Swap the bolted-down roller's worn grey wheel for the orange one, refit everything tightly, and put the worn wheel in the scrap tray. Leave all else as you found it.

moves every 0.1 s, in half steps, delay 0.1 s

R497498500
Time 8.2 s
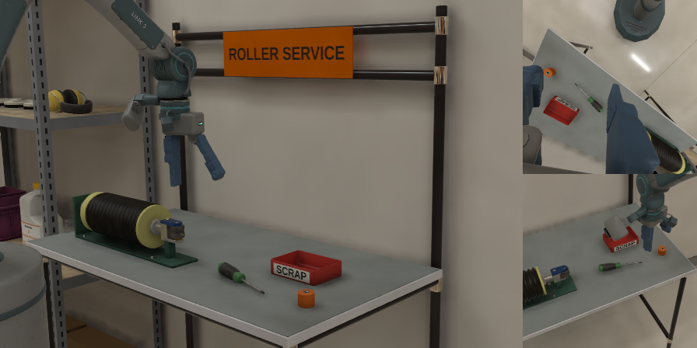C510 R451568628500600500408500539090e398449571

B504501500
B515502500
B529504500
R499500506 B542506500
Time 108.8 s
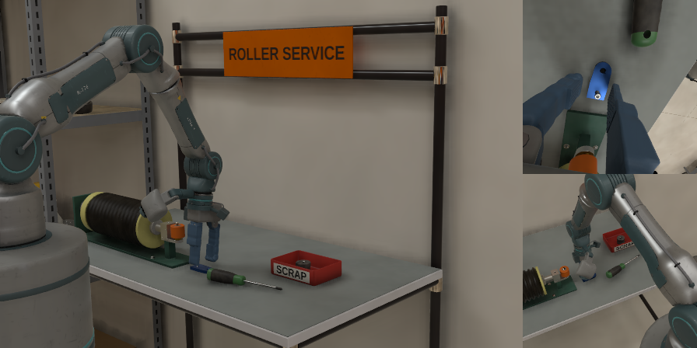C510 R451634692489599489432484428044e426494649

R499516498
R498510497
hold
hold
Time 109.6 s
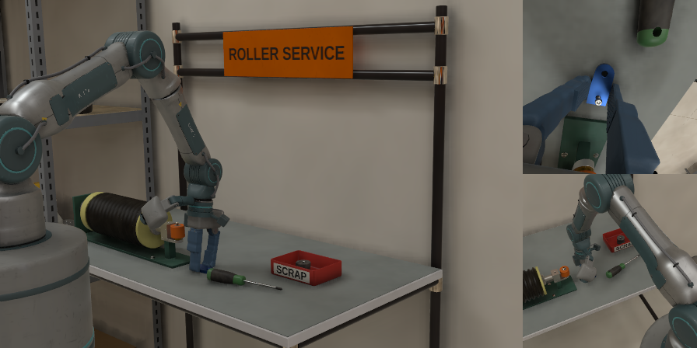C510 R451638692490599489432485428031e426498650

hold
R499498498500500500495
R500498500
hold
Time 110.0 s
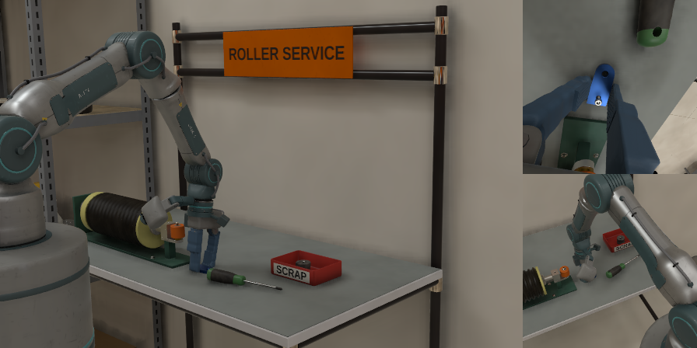C510 R451638692489599489432485428031e426498650

hold
hold
R499492498
R499484498
R499470498
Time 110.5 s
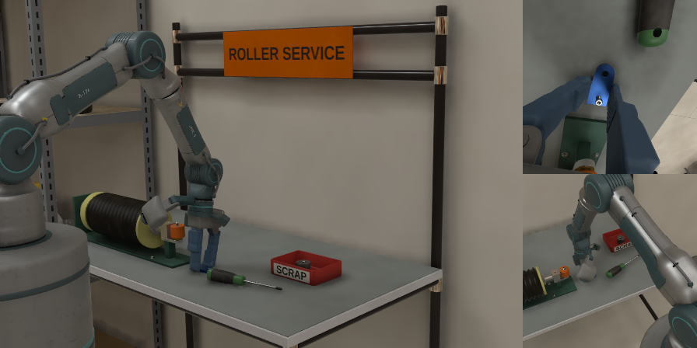C510 R451637693489599489432485428031e426498650

R497458500
R494446502
R488436507
R481422514
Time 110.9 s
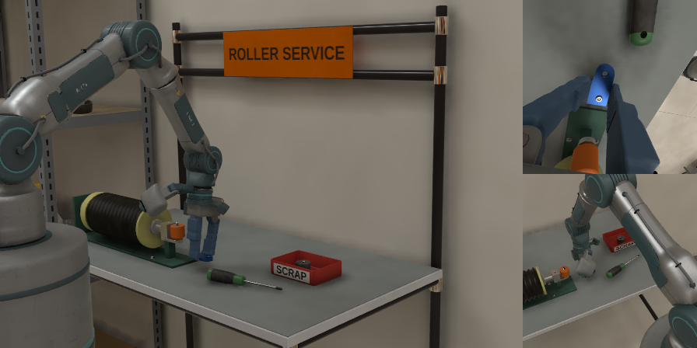C510 R451628693490599489432485428031e425492648

R474412522
R469406528
R464406532
R464418535498502501500
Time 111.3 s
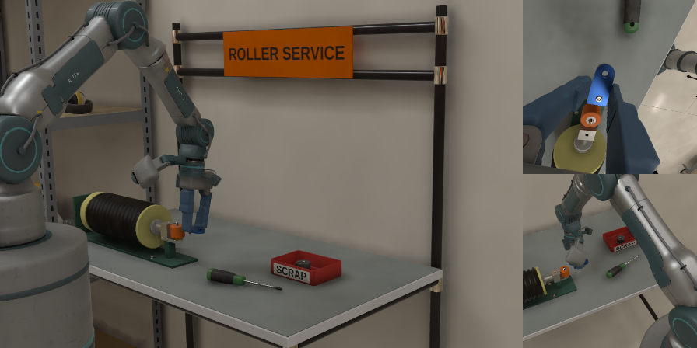C510 R445610698490599489432485428031e418482645

R464436535
R464458535
R461474534
R462492533
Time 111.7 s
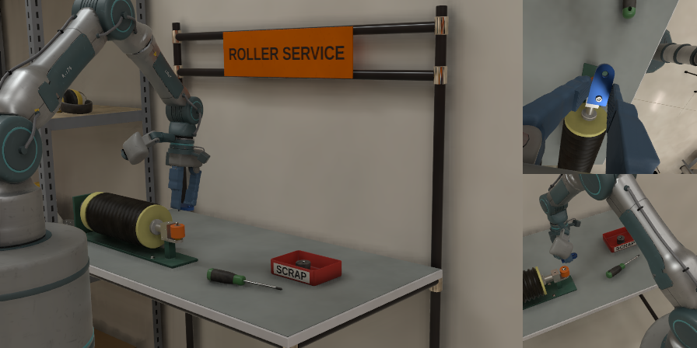C510 R438598706489599488432484429031e412476644

R466504531
R474514525501502502500
R479518518
R486520511
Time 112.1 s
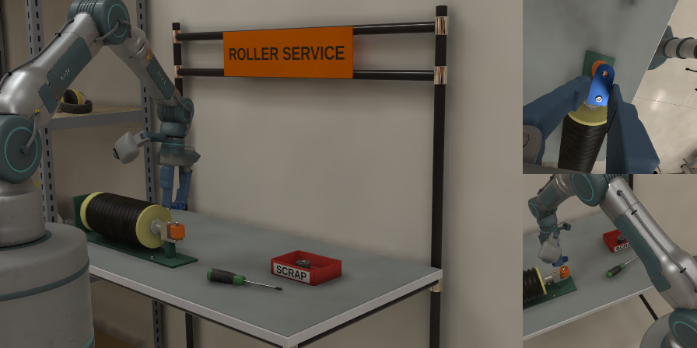C510 R431600712489599488431484429031e408479648

R491520504502500499500
R497516500
R499510498
R500504497
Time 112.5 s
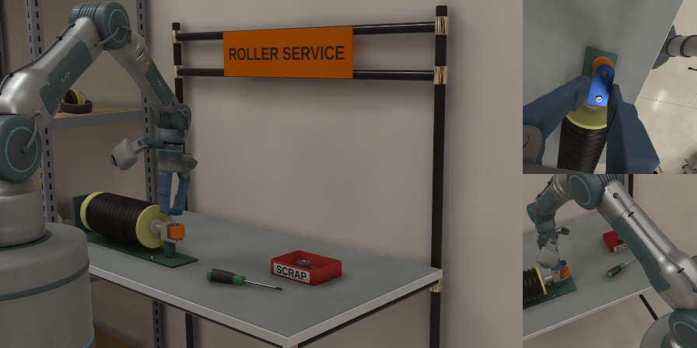C510 R430604713489599489431484429031e408482650

hold
R499498498
hold
hold
hold
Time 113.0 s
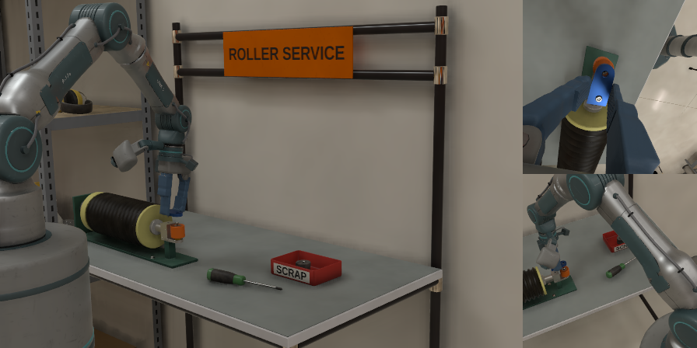C510 R430605714489599489431484429031e408482650

R498504497
R498510497
R496516498
R496516498
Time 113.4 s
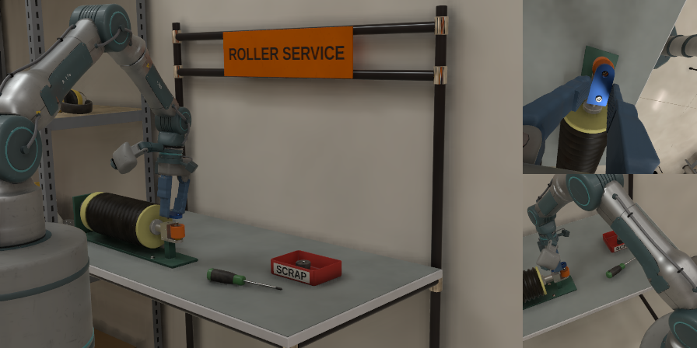C510 R430606713489599489431484429031e408483651

R498516497
R500512497
R500510497
R499508498
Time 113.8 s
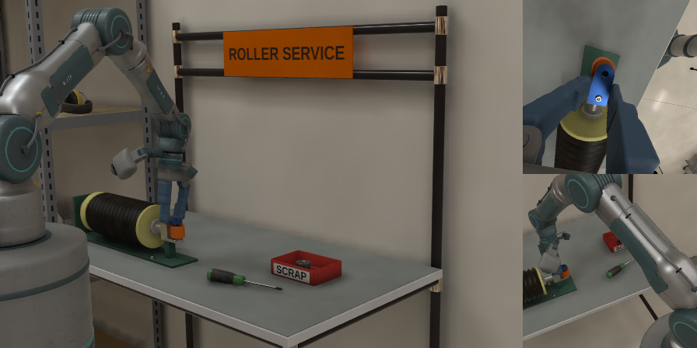C510 R430610713489599489431484429031e409485652

hold
hold
hold
R500498497500498500513
hold
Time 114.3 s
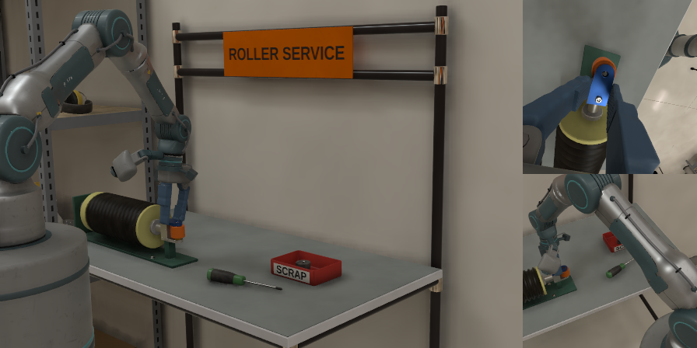C510 R429611713489599489431484429031e409486652

hold
hold
R498498497
R496496495
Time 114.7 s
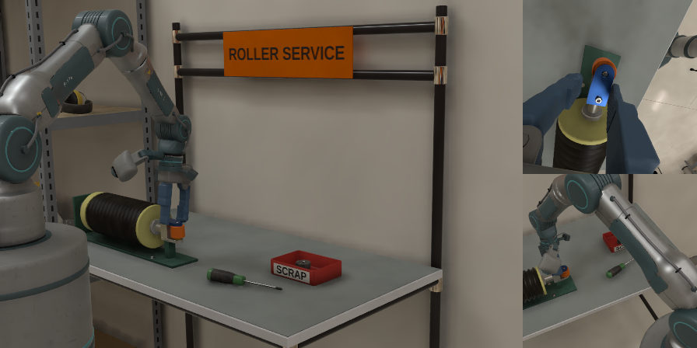C510 R430611713489599489432484429044e409486653

R496496495
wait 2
R499498498
hold
R499494498500500500506
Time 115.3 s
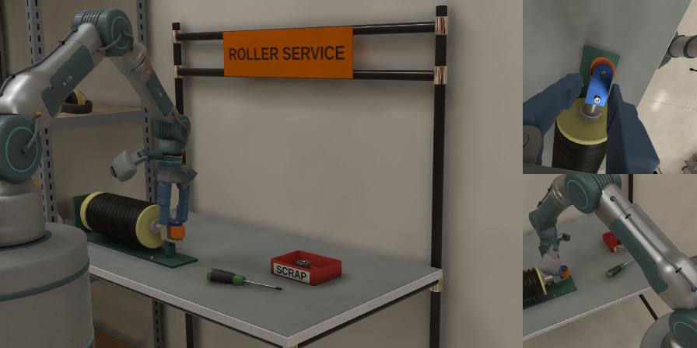C510 R429611713489599489432484429044e409485652

R499488498
R499478498
R499466496
R504460489499498496500
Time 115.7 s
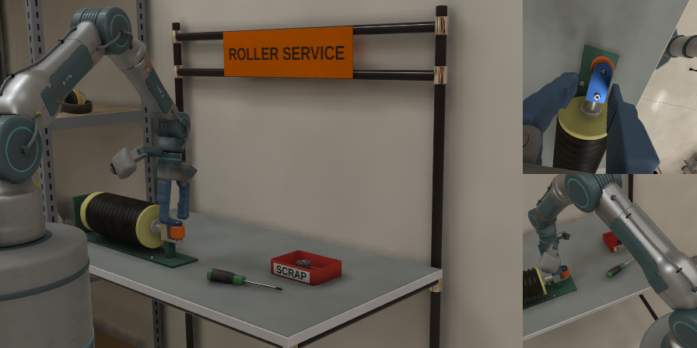C510 R429608713489599488432484429050e408484652

R514466479494496489500
R530484460486492481500
R546504438478486471500
R560522417473480460500
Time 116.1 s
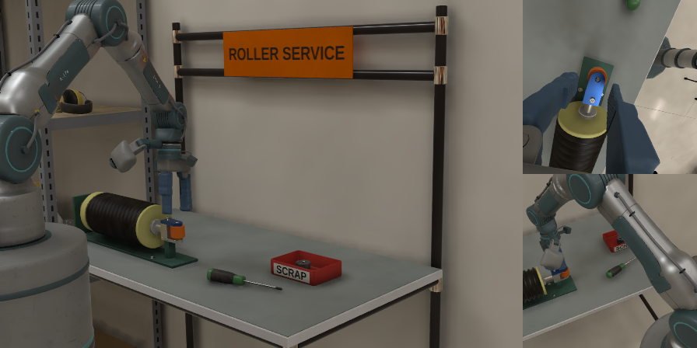C510 R432603709497599484433486427050e407480649

R571534404470478450500
R574540399469476446500
R576540398470476443500
R576538401471476444500
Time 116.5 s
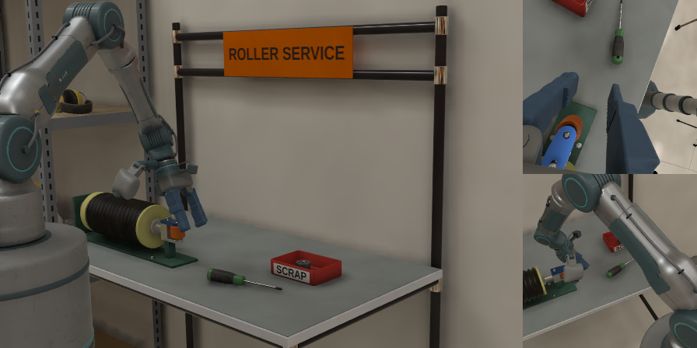C510 R449611688537586466442493419050e405481651

R570534407475478446500
R560528420480480453500
R548522434483484460500
R534516452488488471500
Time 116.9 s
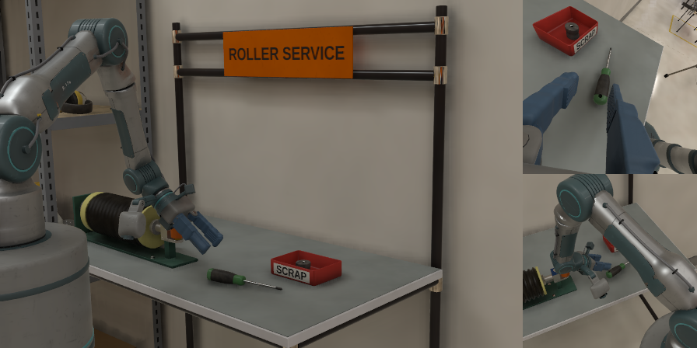C510 R463618671569561462453498412050e405490657

R522510469493492480500
R511504482496496488500
hold
R501500494
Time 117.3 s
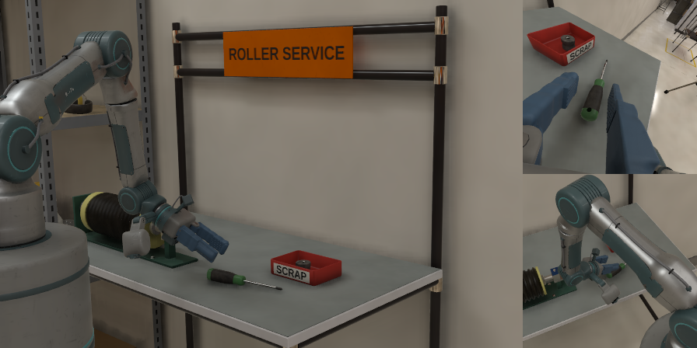C510 R468620665578550463457500410050e407497660

R500498497
hold
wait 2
R499504498
R502510499
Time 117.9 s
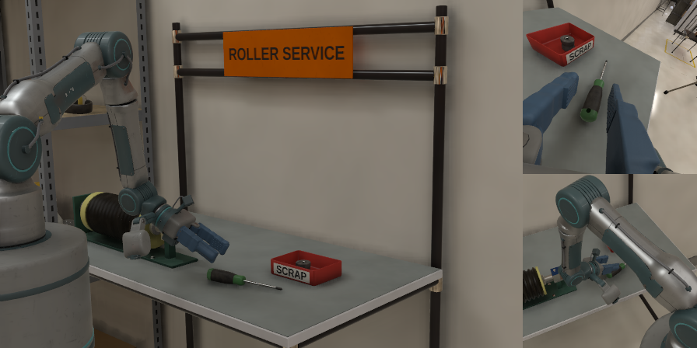C510 R468620665578550463457500410050e407497660

R503518500500502500500
R504524502500504500500
R501532502
R500536500
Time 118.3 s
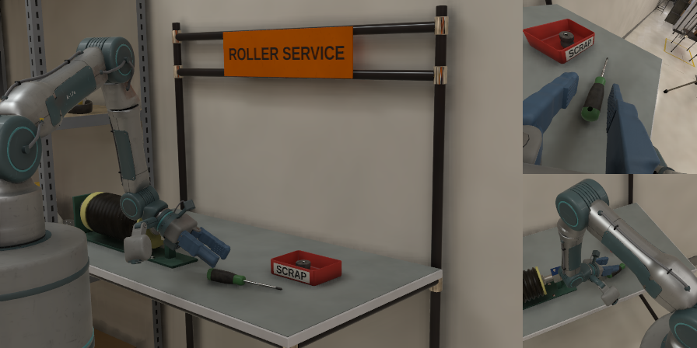C510 R468623666578550462456500410050e408501661

R499536498
R499532498
R499522498
R499512498
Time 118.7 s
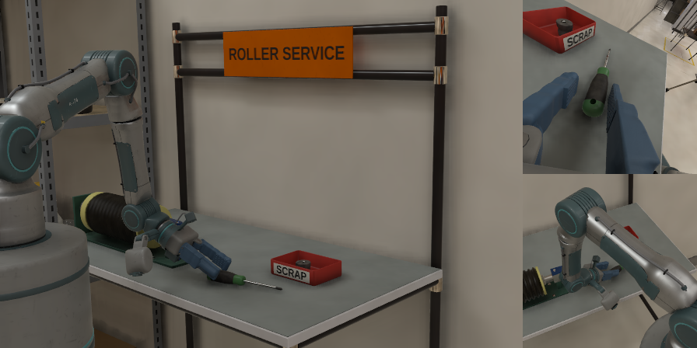C510 R469632666578550461456500410050e409508663

R500504497
hold
hold
R499498498
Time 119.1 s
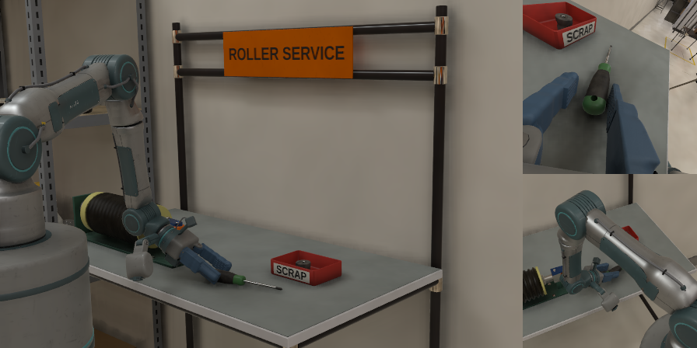C510 R469634666578550462456500410050e409510664

R499498498500500500460
R499498498500500500460
R499498498500500500460
R499498498500500500460
R499496498500500500490
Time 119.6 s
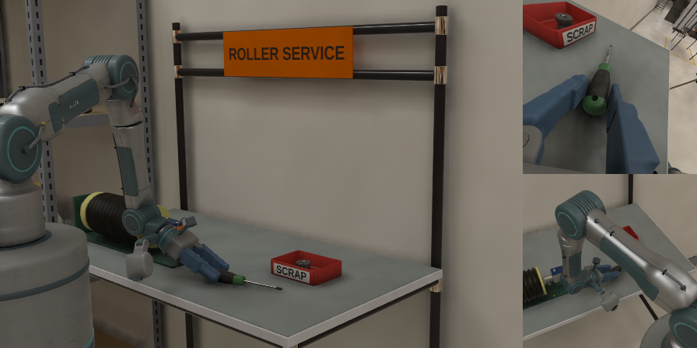C510 R469634666578550462456500410032e409510664

R499496498500500500490
R499496498500500500490
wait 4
R500492497
R500484497
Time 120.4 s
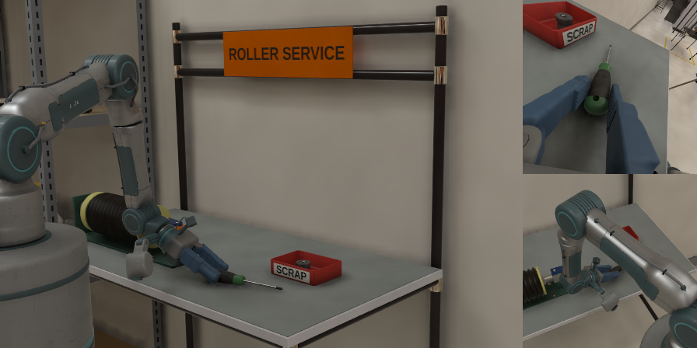C510 R469634666577550461456500410032e409510664

R499470498
R494456499
R484440502504496505500
R470428507508490514500
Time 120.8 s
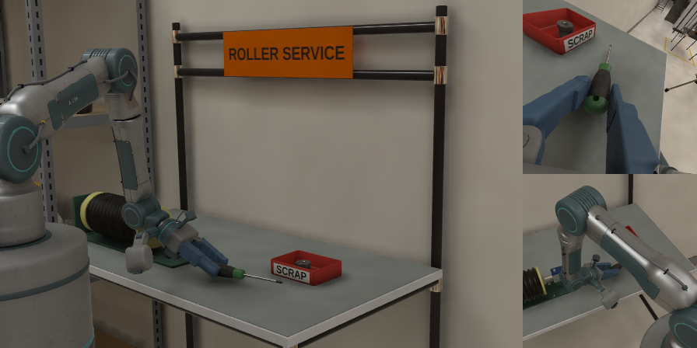C510 R468628666577550462456500410032e408505662

R452414513512482526500
R438404517512476536500
R431394522514468545500
R432392526513466550500
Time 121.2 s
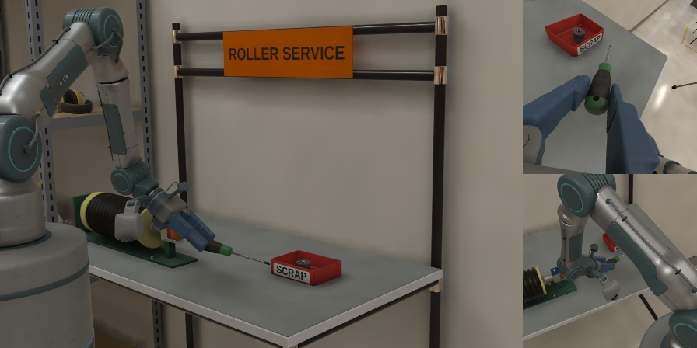C510 R459611669571565475468500405032e402480651

R443400528510468550500
R457412530506470548500
R471420534504472545500
R476424538504472542500
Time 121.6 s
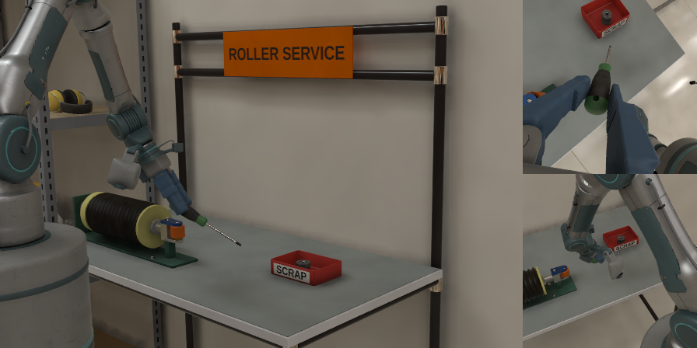C510 R447591674547588494491498400032e397456627

R482428543500472543500
R484428549496470545500
R486430561494468549500
R486432575491466552500
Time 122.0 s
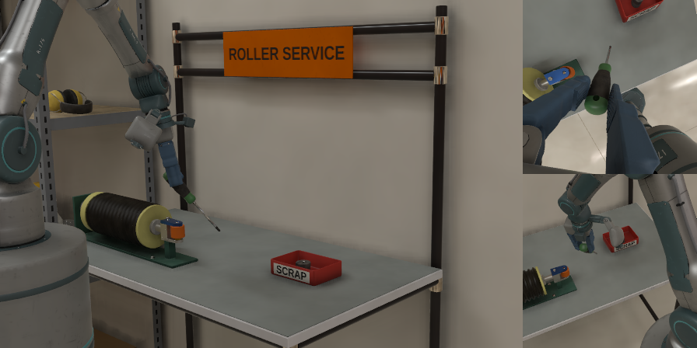C510 R443576682518598499513497401032e399450618

R486434588488464554500
R486444595484464552500
R486458591484468545500
R486476578485474536500
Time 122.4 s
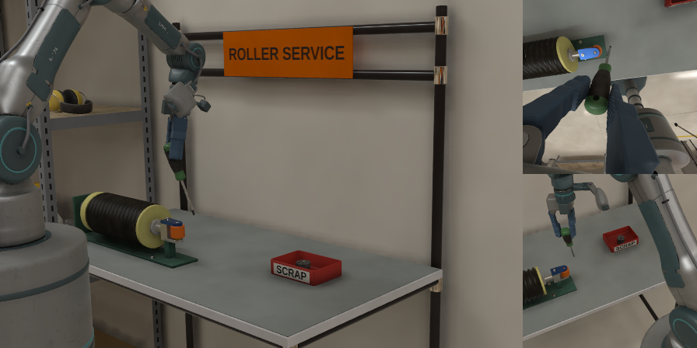C510 R440563699482598489539497408032e408461630

R488492557489482526500
R491508532495490516500
R495514514497496510500
R497512502
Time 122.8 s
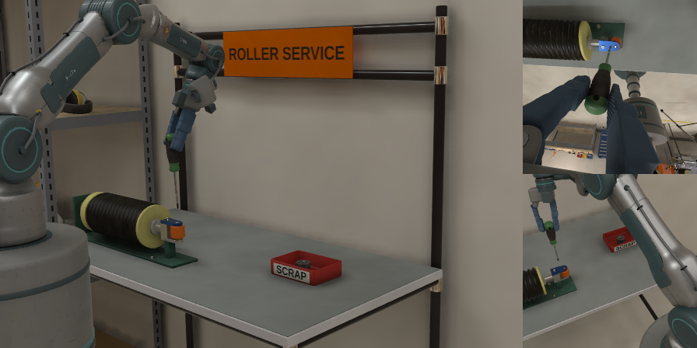C510 R438561712466591476552498415032e415480645

R497508500
R497504500
hold
R499498498
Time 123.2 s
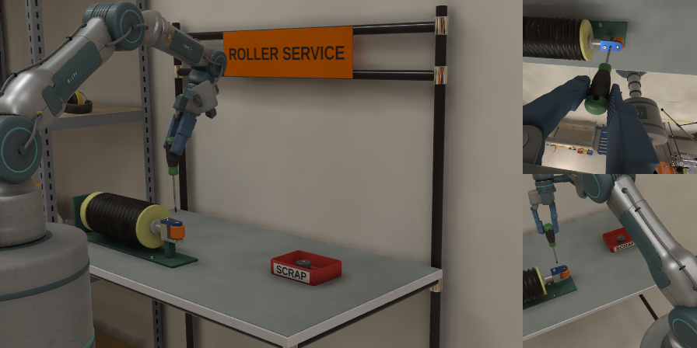C510 R437563713464590476552498415032e416482646

hold
hold
R480504503
R462510509500500503500
R466512508
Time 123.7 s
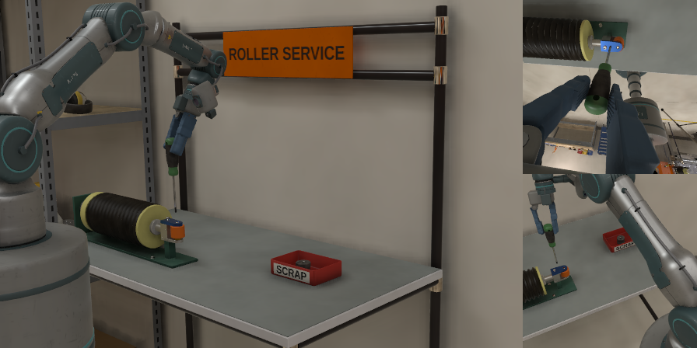C510 R436563713464590476552498415032e416482647

R487510502
R498508497
R499506496500502500500
R496506491500516500500
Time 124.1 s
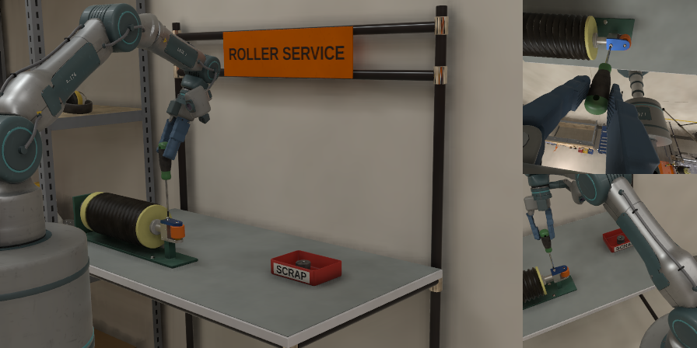C510 R432566715463590476552499415032e415483648

R492508486500536500500
R485506484500564500500
R480506487497586500500
R477506492494600502500
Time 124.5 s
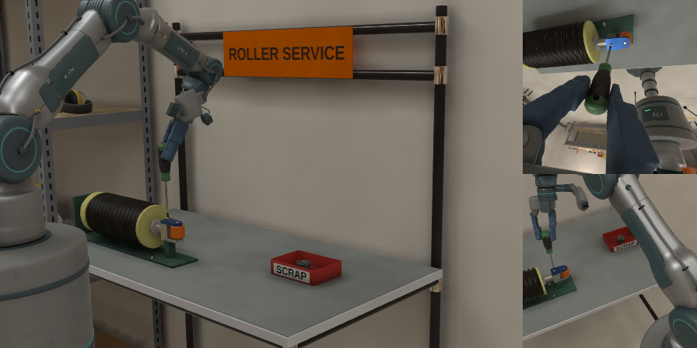C510 R431567713458590488529501404032e415476642

R478508497494604502500
R478508501495606504500
R479508506494604505500
R481508512495604506500
